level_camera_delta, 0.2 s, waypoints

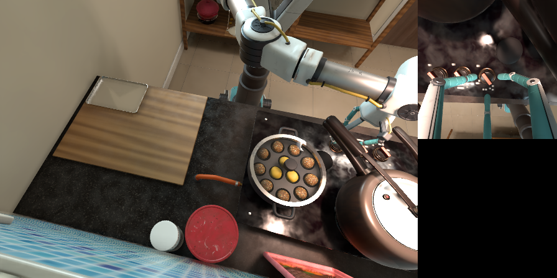R 472 635 335, 3 100 2, -74 1 67, 57, tips 0 -35 199, 31 18 199, -30 18 200. Base. Camera 759, 2 89 46, 100 -2 0

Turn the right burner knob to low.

R499505496499500500499t500500501i500500500m500500500 B500500500
